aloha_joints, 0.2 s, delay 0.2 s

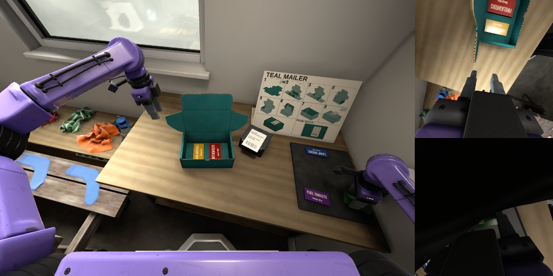R joints 130 120 45 116 -82 -121 162, 299 -565 34, -12 -23 -97, -89 46 0, 53. L joints 109 42 80 84 -35 -110 -13, 559 195 239, -1 -12 -99, -100 0 2, 33. Torso joints 726. Base. Head 0 52. Camera 125 -1 635, 62 0 -79, 0 -100 0
[1.901, 0.737, 1.400, 1.469, -0.611, -1.919, -0.224, 0.35, 2.269, 2.091, 0.785, 2.017, -1.435, -2.111, 2.819, 0.56, 0.726, 0.000, 0.000, 0.000, -0.001, 0.908]

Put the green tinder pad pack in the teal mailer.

[1.899, 0.737, 1.400, 1.468, -0.613, -1.918, -0.225, 0.35, 2.208, 1.973, 0.979, 2.187, -1.114, -2.350, 2.977, 0.51, 0.727, 0.000, 0.000, 0.000, 0.000, 0.908]
